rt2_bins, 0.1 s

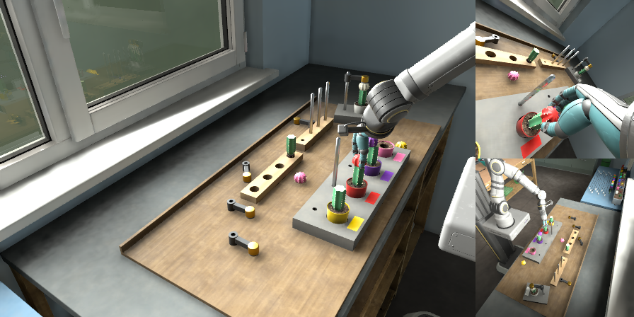R 379 95 135, 0 0 -100, 50 -87 0, 26, tips 12 20 105, 20 59 105, 5 58 105. Base. Camera 149 877 615, 51 -69 -52, -82 -57 -5

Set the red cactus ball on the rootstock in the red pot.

0 128 128 128 128 128 128 220 127 123 129 129 130 128 128 130 128 128 128 128
